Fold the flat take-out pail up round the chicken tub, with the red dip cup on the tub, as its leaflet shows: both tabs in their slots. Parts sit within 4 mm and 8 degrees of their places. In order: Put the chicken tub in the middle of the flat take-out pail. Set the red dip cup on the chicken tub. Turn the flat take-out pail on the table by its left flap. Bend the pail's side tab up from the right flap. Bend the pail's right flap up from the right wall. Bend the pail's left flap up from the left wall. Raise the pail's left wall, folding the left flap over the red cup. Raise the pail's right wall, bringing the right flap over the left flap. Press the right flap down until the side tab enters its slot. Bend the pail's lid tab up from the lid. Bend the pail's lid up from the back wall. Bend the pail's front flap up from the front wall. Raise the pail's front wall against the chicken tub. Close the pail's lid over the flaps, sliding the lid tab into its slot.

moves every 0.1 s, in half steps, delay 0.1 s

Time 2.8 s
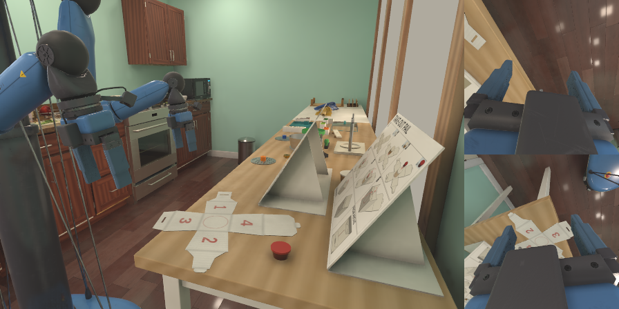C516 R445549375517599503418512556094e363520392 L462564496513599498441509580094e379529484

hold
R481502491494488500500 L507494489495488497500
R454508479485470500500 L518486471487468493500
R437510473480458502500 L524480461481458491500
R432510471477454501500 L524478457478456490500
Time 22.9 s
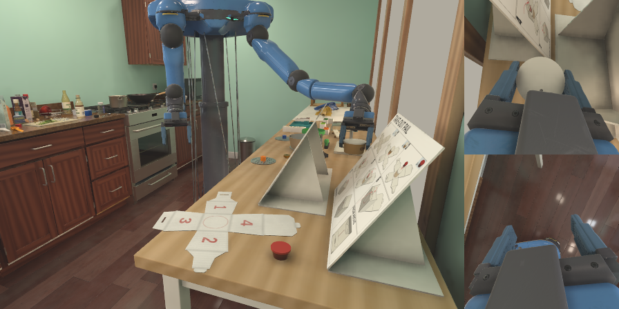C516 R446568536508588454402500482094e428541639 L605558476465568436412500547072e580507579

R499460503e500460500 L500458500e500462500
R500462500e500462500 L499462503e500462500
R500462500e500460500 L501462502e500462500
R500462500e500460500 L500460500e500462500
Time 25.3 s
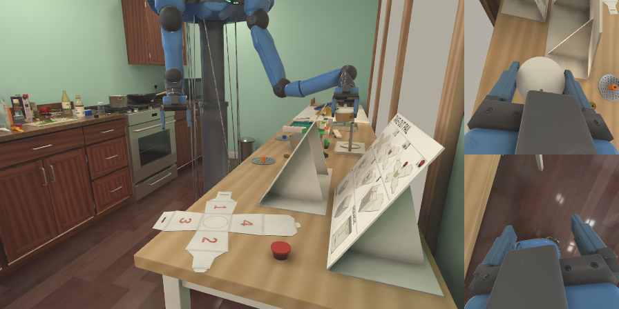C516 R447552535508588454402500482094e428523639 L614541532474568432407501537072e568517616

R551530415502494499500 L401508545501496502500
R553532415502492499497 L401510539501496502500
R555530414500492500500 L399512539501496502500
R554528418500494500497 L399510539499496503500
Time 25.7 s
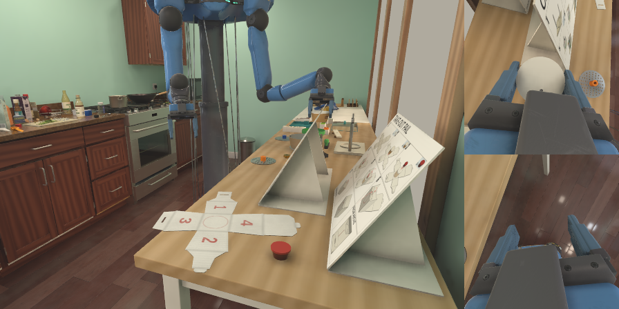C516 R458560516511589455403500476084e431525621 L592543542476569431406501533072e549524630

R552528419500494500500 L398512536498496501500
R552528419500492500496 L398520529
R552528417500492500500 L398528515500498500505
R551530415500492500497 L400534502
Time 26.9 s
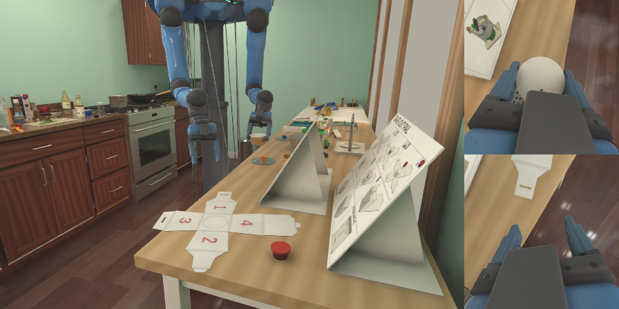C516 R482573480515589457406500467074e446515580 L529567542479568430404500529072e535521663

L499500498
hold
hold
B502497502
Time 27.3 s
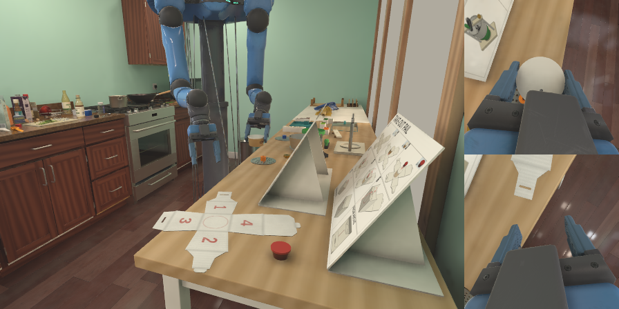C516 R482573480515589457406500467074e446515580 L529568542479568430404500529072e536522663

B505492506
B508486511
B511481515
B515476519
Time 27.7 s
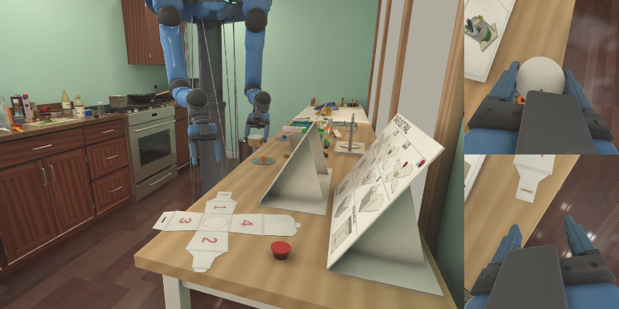C516 R482572477516589457407499464074e444515577 L528568540481568429404500526072e533522661

B519471522
B522466526
B524462530
B527458534
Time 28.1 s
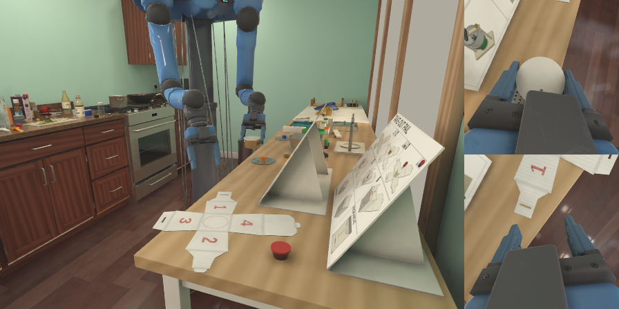C516 R483573466519589458409499458074e438515564 L524568532486568428402500519072e521522654

R497500499 B529455537
B532451539
B534448541
B536446543
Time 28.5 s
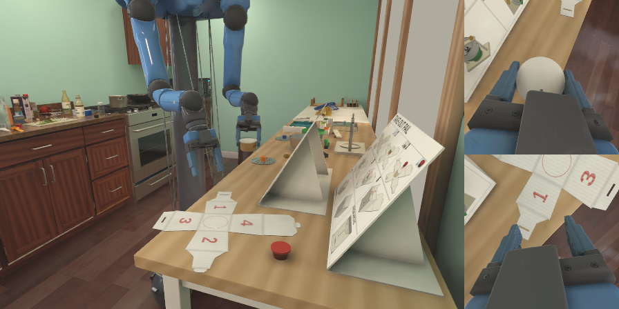C516 R486572450524589461415499447074e431515543 L519568521495568427400500507072e503522642

B537444545
B538442546
B538442547
B539442547
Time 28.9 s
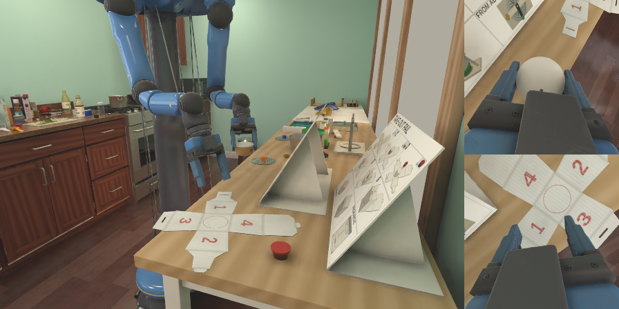C516 R493573431529589465423500436074e424515516 L515568505505568427400500493072e483522624

B539441547
B538442547
B538443546
B537444544
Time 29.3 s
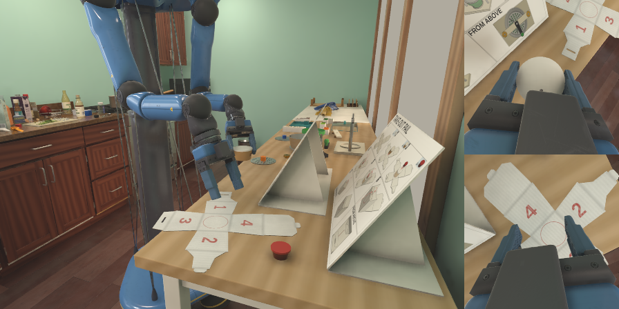C516 R503573412534589469434500425074e423515486 L514568489516568429402500479072e464522602

B535446543
B534448542
B532451539
B529455536
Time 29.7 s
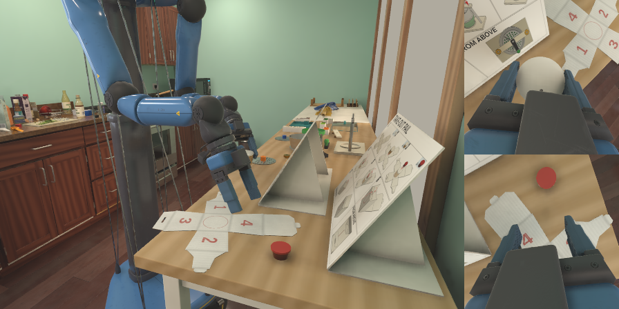C516 R514573397538589474444500417074e425515459 L514568474525568431406500466072e450522579

B526459533
B524462530
B521467526
B518472523
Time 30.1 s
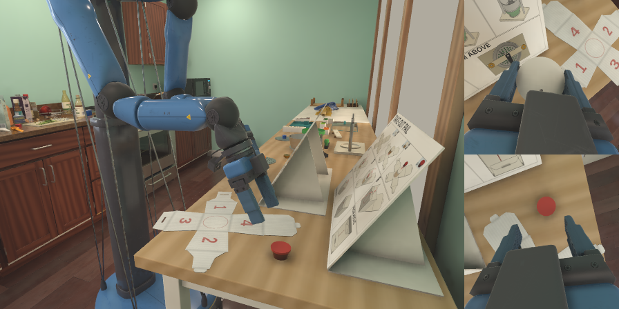C516 R523573386540589478453500412074e429515439 L516568464532568434410500457072e441522560

B515476519
B511481514
B508487510
B505493506
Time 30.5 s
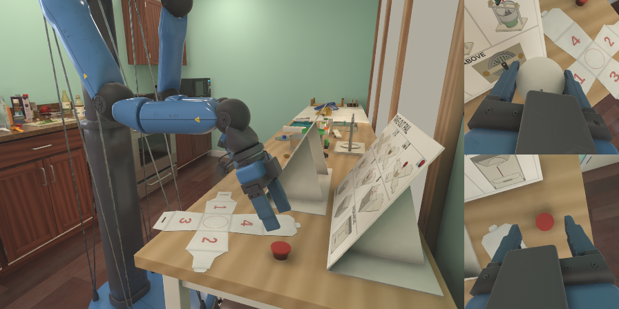C516 R529573381541589481458500409074e432515427 L518568458535568436412500452072e437522549

hold
hold
hold
hold
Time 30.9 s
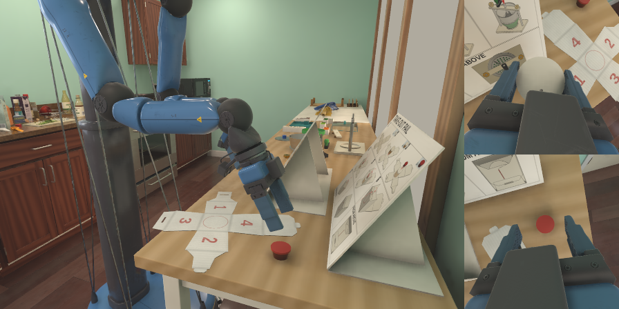C516 R530573381541589481458500409074e433515425 L518568458536568436413500451072e437522547

hold
hold
hold
hold
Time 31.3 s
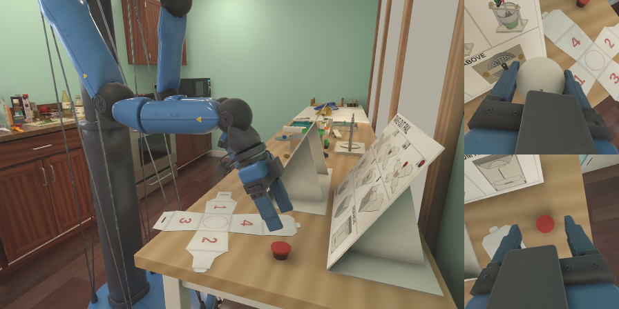C516 R530573381541589481458500409074e433515425 L518568457536568436413500451072e437522547

hold
L481508466500504500500
L462518430500508500500
L456520419500510500500
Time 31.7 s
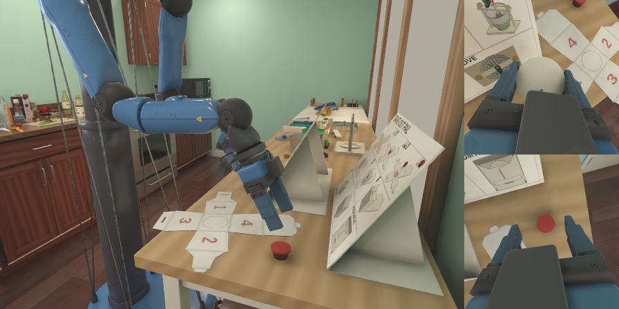C516 R530573381541589480458499409074e433515425 L515569452535568436412500453072e439522548

L454520420500512500500
L454520418500512500500
L454520420498510501500
L455520422498510501500
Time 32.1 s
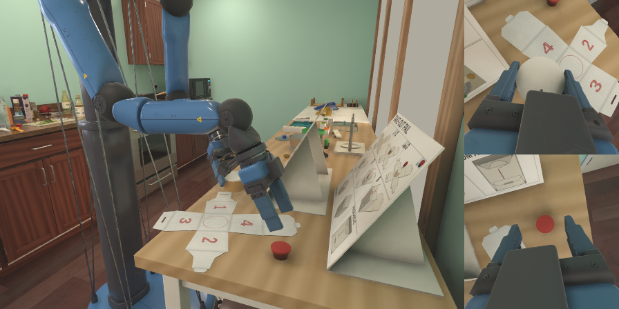C516 R530573381541589481458500409074e433515425 L505574434530568433408501460072e448524544

L455520422501512502500
L456520419501512502500
L460518424500510500500
L474510456
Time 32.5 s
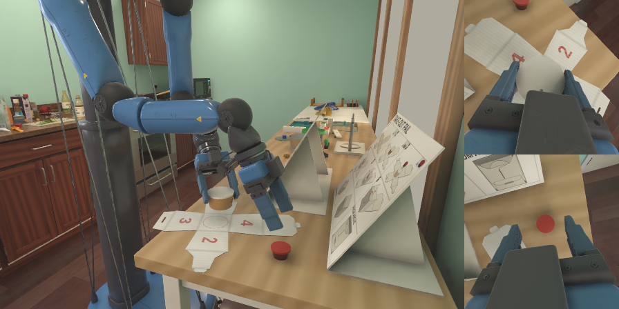C516 R530573381541589480458499409074e433515425 L496579416524568431405500468072e455525533

L490502486
hold
L501498504
L501502504500500500490
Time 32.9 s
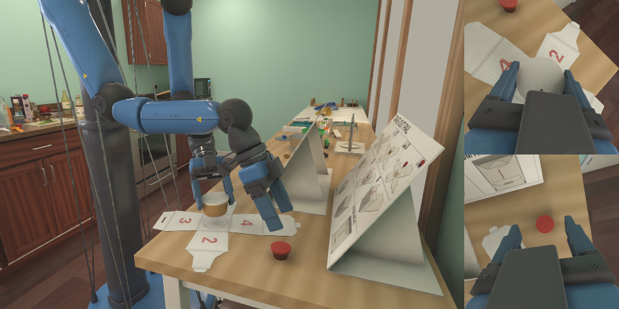C516 R530573381541589481458500409074e433515425 L494580412523568430405500469072e456525528

L501518502
L501536504
L501532502
L499522503501500502522
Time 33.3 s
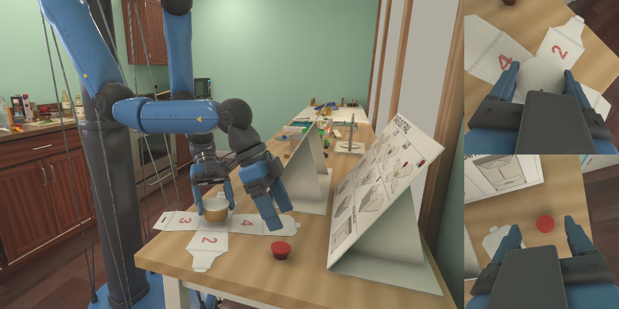C516 R530573381541589481458500409074e433515425 L494585413523568430405500469072e456525528

L499510503
hold
hold
hold
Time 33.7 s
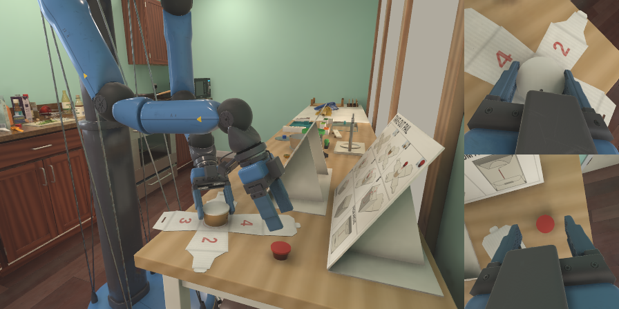C516 R530573381541589481458500409074e433515425 L494587413522569431405500469076e457525527

hold
hold
hold
hold
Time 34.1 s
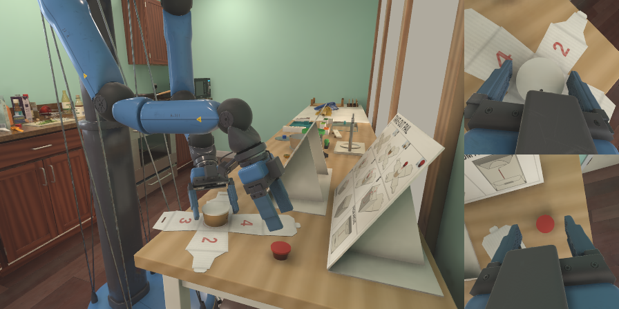C516 R530573381541589481458500409074e433515425 L494587413522569431405500469094e457525527

L500500500
hold
L500500500
hold
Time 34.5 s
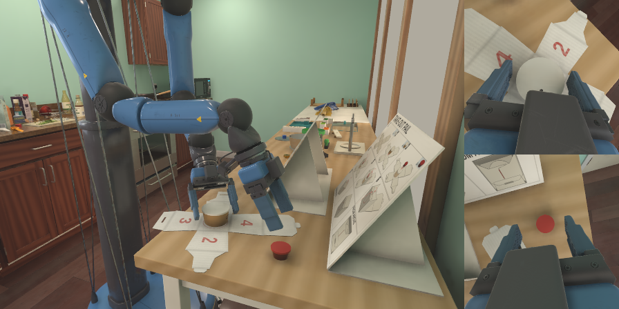C516 R530573381541589481458500409074e433515425 L494587413522569431405500469094e457525527

hold
L500500500
L499500498500500500496
hold
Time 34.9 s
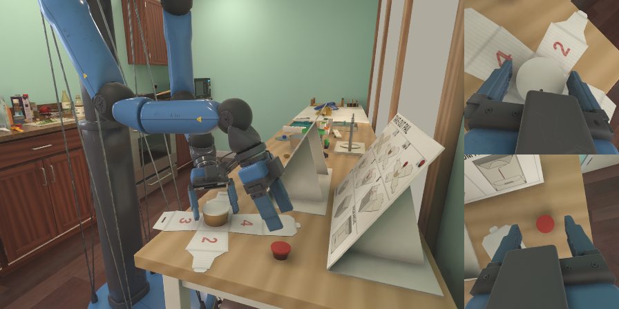C516 R530573381541589481458500409074e433515425 L494587413522569431405500469094e457525527

hold
hold
L500500500500500500496
hold
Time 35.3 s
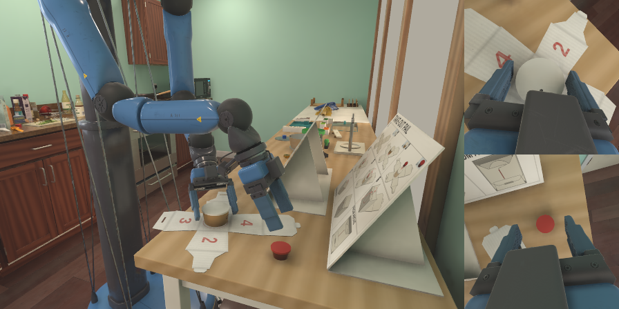C516 R530573381541589481458500409074e433515425 L494587413522569431405500469086e457525527

L500498500500500500496
hold
L500500500500500500496
hold
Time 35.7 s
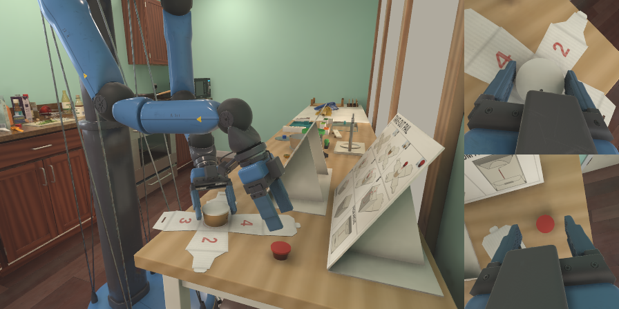C516 R530573381541589481458500409074e433515425 L494587413522569431405500469078e457525527

L500500500500500500496
hold
L500498500500500500496
hold
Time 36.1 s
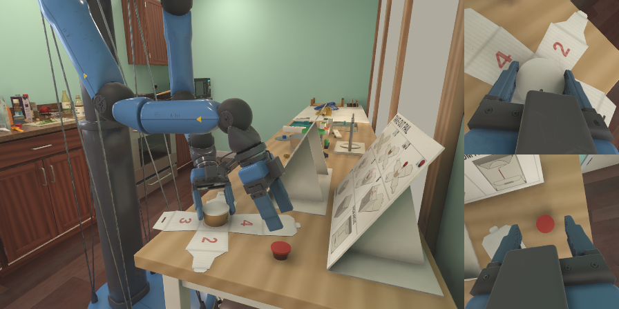C516 R530573381541589481458500409074e433515425 L494588413522569431405500469073e457525527

hold
hold
L498494501499500498490
L498490501499500498490
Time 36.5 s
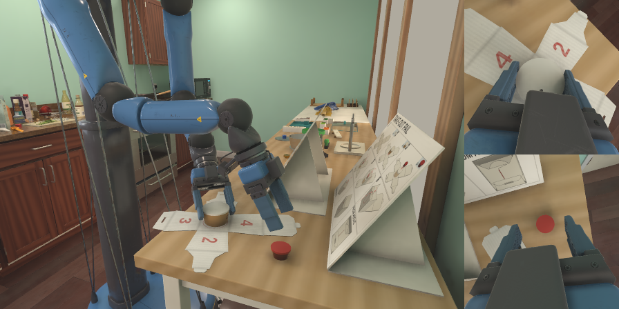C516 R530573381541589481458500409074e433515425 L494587413522569431405500469073e457525527

L499494498500500500490
L499498496
L499504498
L500506500
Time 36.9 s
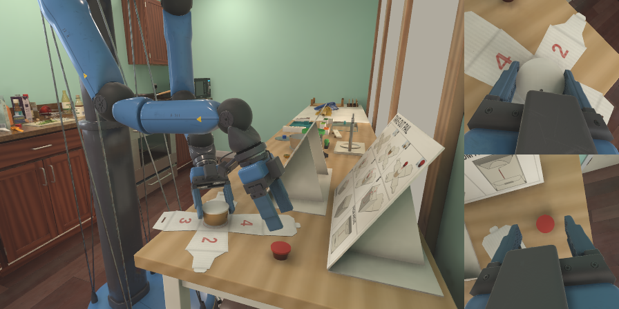C516 R530573381541589481458500409074e433515425 L494586413523569431405500469072e457525527

L500504500
L500502500500500500522
hold
hold
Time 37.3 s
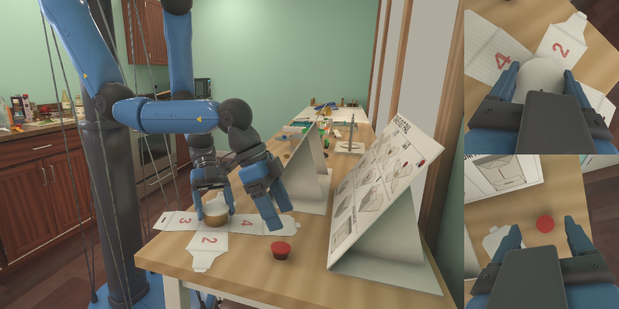C516 R530573381541589481458500409074e433515425 L494587412523568431405500469072e457525526

hold
hold
hold
hold
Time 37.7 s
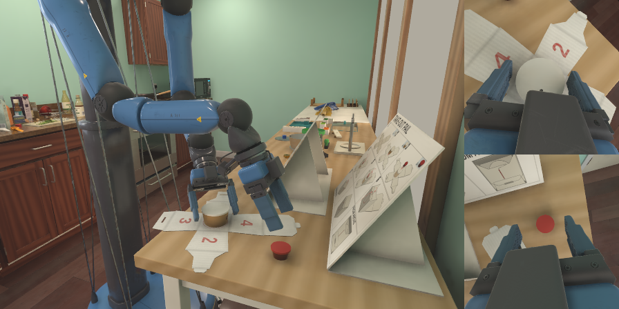C516 R530573381541589481458500409074e433515425 L494588412523568431405500469094e457525526

hold
R499534498
R501566496
R501566496
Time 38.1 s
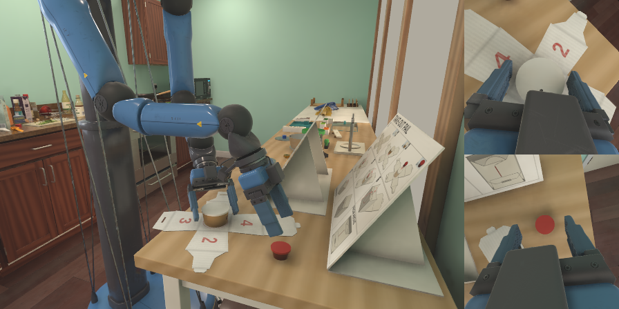C516 R530578381541589481458500409074e433515425 L494588413523568431405500469094e457525526

R503552495
R505540496502500499500
R506532498
R504518499500500500500
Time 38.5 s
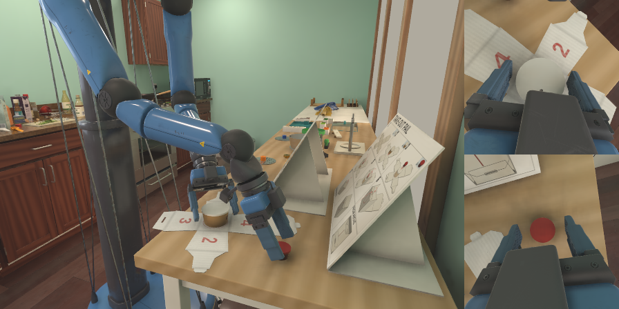C516 R531589379541589481458500409074e437513423 L494588412523569431405500469094e457525526

hold
hold
R500498500500500500496
R500500500
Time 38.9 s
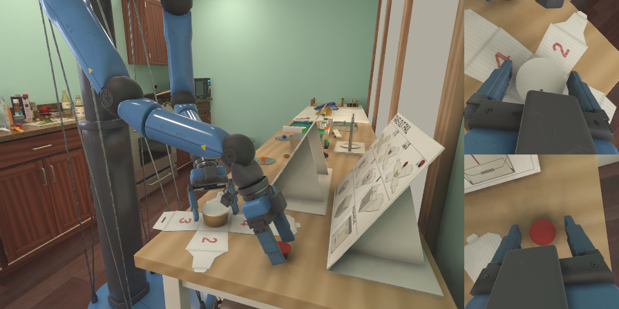C516 R531591379541589481458500409074e438511422 L494588413523569431405500469094e457525526

hold
hold
R500498500500500500496
R500498500500500500496
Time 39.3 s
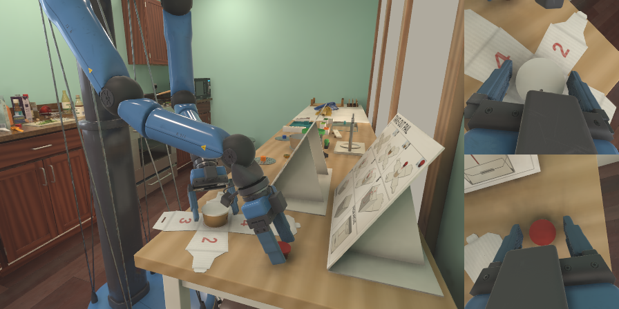C516 R531591379541589481458500409067e439511422 L494588412523569431405500469094e457525526

R498500501500500500496
R498500501500500500496
R500500500500500500496
R500500500500500500496
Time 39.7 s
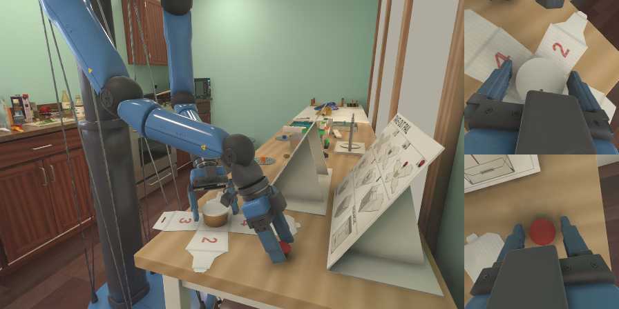C516 R531591379541589481458500409059e438511422 L494588412523569431405500469094e457525526

R500498500500500500496
R500498500500500500496
R500500500500500500496
R500500500500500500496
